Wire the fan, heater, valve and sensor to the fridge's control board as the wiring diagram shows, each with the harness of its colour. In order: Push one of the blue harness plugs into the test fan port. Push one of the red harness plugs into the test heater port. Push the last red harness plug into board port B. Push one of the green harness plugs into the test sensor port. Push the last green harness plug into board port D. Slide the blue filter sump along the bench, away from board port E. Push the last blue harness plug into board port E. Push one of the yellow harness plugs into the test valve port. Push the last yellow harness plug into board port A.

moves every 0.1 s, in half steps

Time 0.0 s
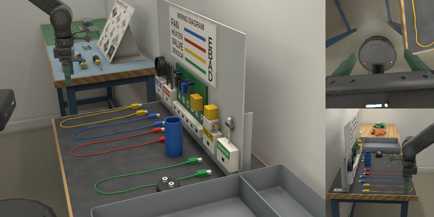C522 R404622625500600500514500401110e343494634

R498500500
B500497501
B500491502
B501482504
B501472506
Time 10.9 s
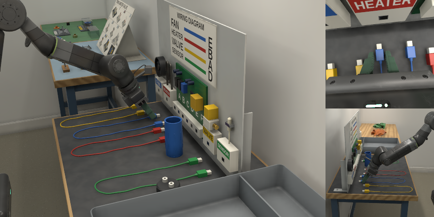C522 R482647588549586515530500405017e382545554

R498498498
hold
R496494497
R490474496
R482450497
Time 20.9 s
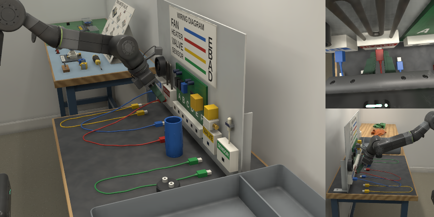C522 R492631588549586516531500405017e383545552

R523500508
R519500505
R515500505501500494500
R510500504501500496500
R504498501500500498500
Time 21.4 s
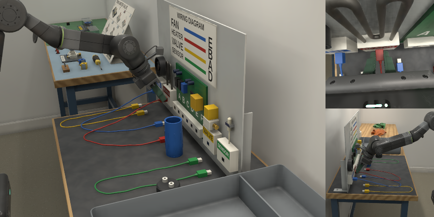C522 R493631588549586516531500405017e383545552

R500498500
R496498499500500500500
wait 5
R496498499
hold
hold
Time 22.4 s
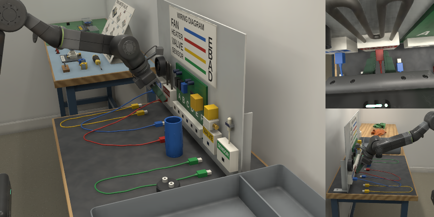C522 R493631588549586516531499405017e383545552

R496498499500500500512
hold
hold
hold
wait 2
R491486494
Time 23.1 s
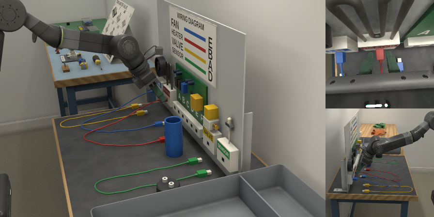C522 R492631588549586516531500405029e383545552

R478464488
R471456469
R471468441
R475486417
R481498406500498500500
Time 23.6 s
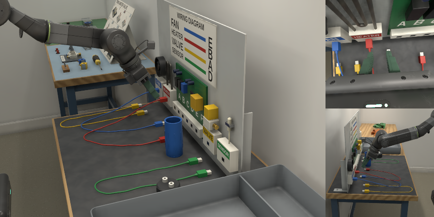C522 R486624576549586516531500405029e374539544

R486504402
R486506402
R483508404
R485508404500500502500
R494516416
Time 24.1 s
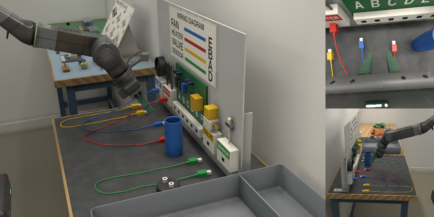C522 R482626549549586517532500405029e369537535

R506534436500498500500
R514542462
R516536486
R510524500
hold
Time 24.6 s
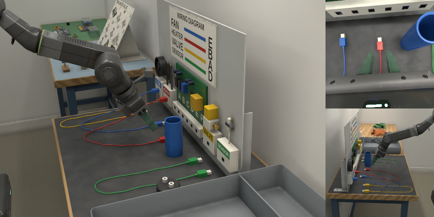C522 R485635540548586517533500406029e376539533

R498500502
hold
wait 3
R500498500
hold
hold
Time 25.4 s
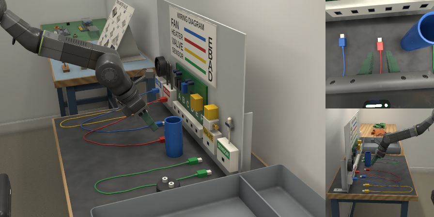C522 R485635540548586517533500406029e376539533

hold
R508516503500502500500
R519534507
R525542510500502500500
R521540508
R517532505500502498500
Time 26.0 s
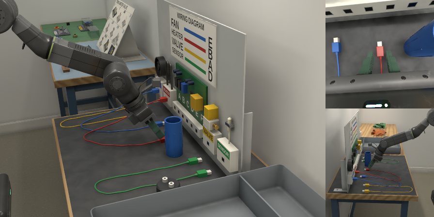C522 R490644542548586516532500405029e384542535

R512522504
R504510503500502500500
hold
hold
R498500500500500500471
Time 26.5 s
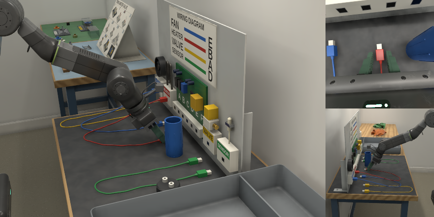C522 R492647542549586516531500405029e387544535

hold
hold
hold
R498492500
R496468499
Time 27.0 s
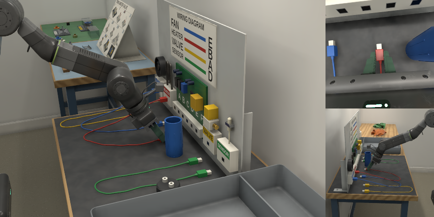C522 R492647542549586516531500405017e387544535

R494442501
R490424513
R486424526
R488452551
R495484566500498500500
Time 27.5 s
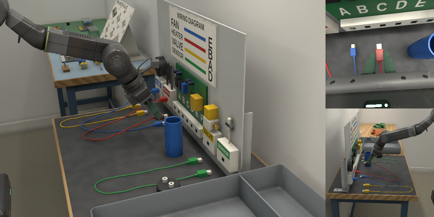C522 R490630550549586516531500405017e378540536

R512504553
R522506528
R516502511
R504500503500500498500
hold
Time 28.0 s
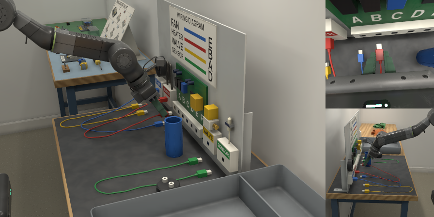C522 R493631556549586516531500405017e381541539

hold
R513498504
R527498508
R529500509
R523498508500500498500
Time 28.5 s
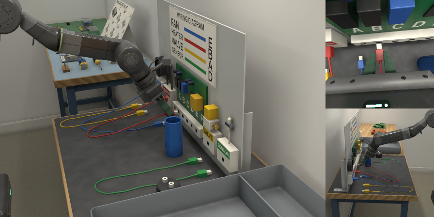C522 R499632558549586516531500405017e385543540

R521498506501500496500
R521498508
R521498508
R523498508501500496500
R519498507
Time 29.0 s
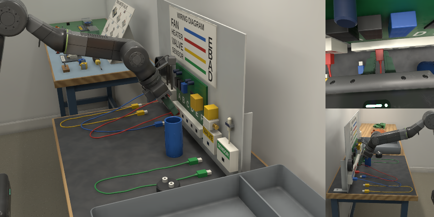C522 R502631559549586516531500405017e389546542

R515498505
R508498503
R502498500500500498500
R498498500
R496498499
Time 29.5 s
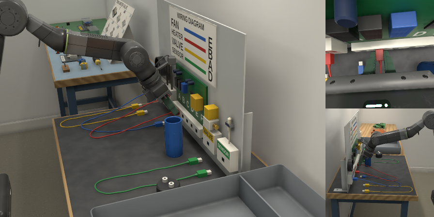C522 R502631559549586516531499405017e388545541

R496496499500500500500
hold
hold
R496498499500500500512
hold
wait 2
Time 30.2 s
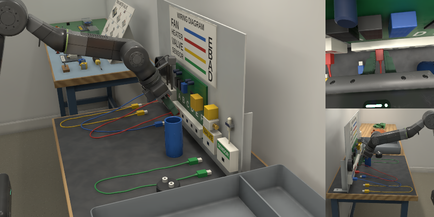C522 R502631559549586516531499405018e388545541

hold
hold
R496494499
R485472493
R475448482
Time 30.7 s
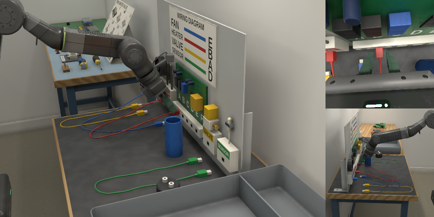C522 R500627558549586516531499405029e386544541

R479438454
R492442428
R505452410
R510464402
R513482399
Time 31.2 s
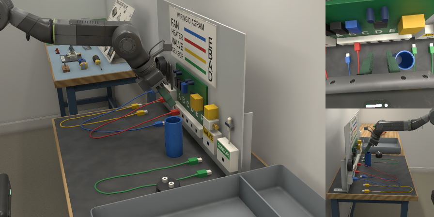C522 R500615535549586516531500405029e381541533

R513494397
R513500397
R511504396
R511512396
R511522398
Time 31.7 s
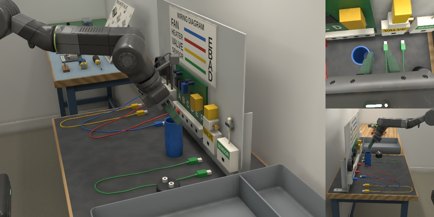C522 R503616509549586516532500405029e387544522

R512532405
R512544413
R519558432
R523564457
R523552482500502498500
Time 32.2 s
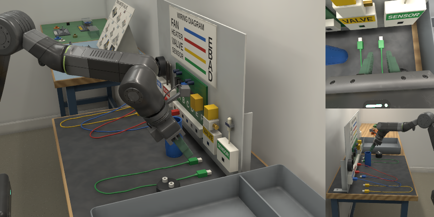C522 R510632488549586516531500405029e398551513

R516534499
R508516503
hold
R498498502
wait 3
R507516505
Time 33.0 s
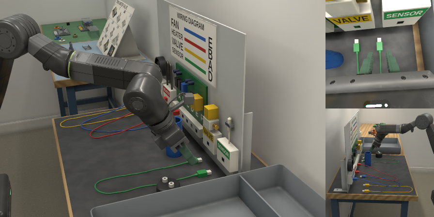C522 R512635488549586516531500405029e401554512

R517532509500502500500
R523540510500504500500
R521538508500504500500
R517532507
R513522506500502500500
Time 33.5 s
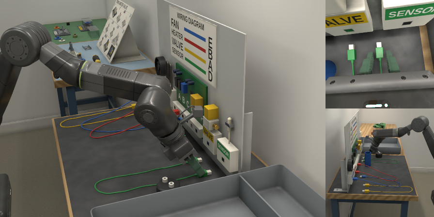C522 R517645490549586515529500404029e408559512

R506508503
R500502502
hold
R498498502498500500471
hold
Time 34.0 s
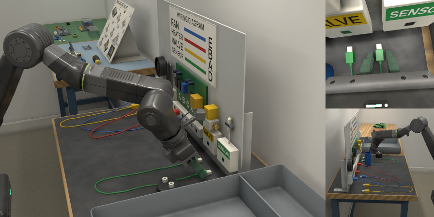C522 R518647490549586514528500404029e409560513

hold
hold
hold
hold
R490486498
R480468497
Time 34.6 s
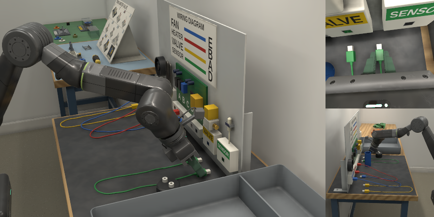C522 R517645490549586514528499404017e408559513

R469448493
R461434490
R467436476502498500500
R485450453502496500500
R507472442500496500500
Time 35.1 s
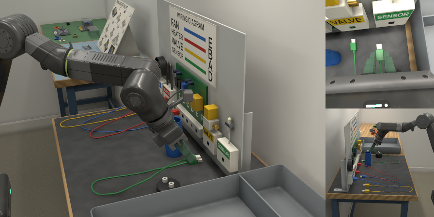C522 R511631482549586515530500404017e400553511

R528492452500496500500
R537502474
R532504493
R519500505
hold
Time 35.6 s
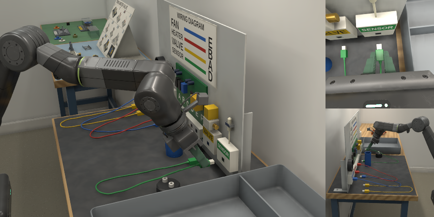C522 R519631477549586516531500405017e408560506

hold
R498498500
hold
R506498503
R517498509
R525498510500498498500
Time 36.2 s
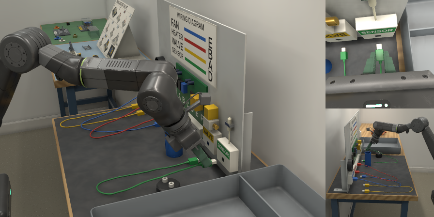C522 R521631478549586516531500405017e409562507

R523496510
R519498507500500498500
R515498507
R515498509500500498500
R517498507
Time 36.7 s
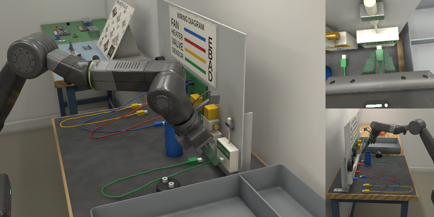C522 R526631479549585517532500405017e413566507

R519498507
R521498509501500496500
R521498508
hold
R512498504
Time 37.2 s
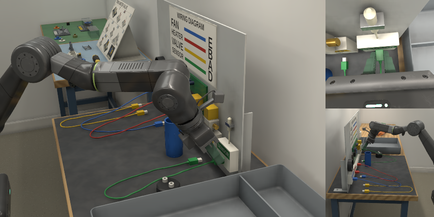C522 R528631480548586517532501405017e415568507

R504498503499502496500
R500498500498500498500
R496498501
R496498501
R496498501500500500500
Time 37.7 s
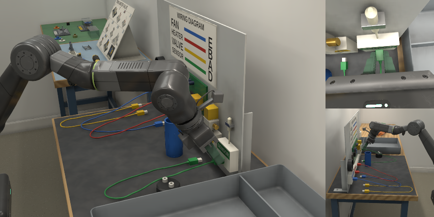C522 R528631480549586516532500405017e414567507

hold
hold
R496498501500500500512
hold
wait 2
R492484499
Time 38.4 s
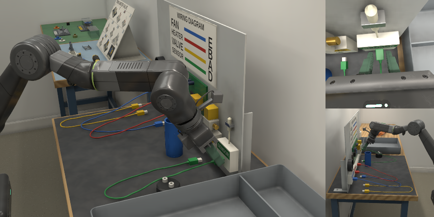C522 R528631480549586516531500405029e414566507

R478464496
R461458504500494498509
R445472524503484494500
R439490539506476491500
R438504547506472489500
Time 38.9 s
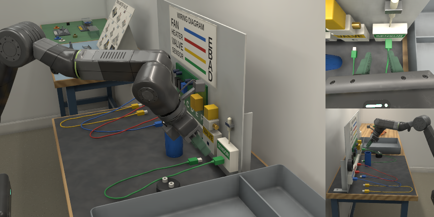C522 R519625483550584522539500408038e404557508

R439514549506470489500
R443518551508470489500
R455526551508474491500
R477538551505480493500
R497540542503488494500
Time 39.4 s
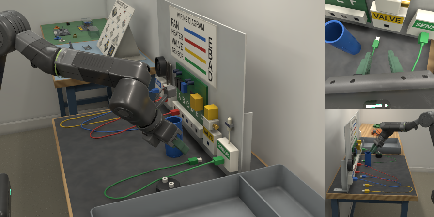C522 R505632498550576541563500422038e396551509

R508530526
R508516513500498500500
R501506506
hold
hold
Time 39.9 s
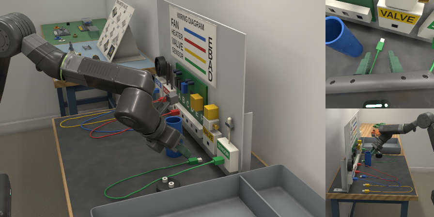C522 R506637501550575542565500424038e399552510

hold
R509512510
R519528517500502500500
R525536522
R523534522500502500500
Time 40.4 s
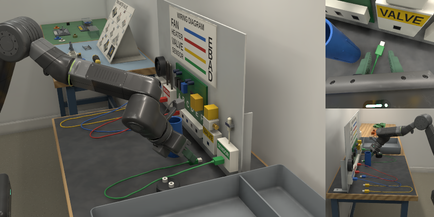C522 R511643505550576542564500423038e403555511

R517528517
R512520512
R505508507
hold
hold
R498498502500502500462
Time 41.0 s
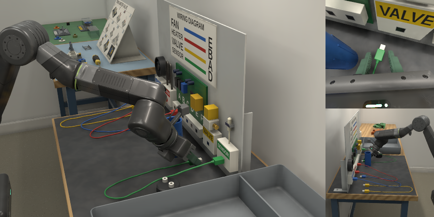C522 R513647507550576542564500423038e406558512

hold
hold
hold
hold
hold
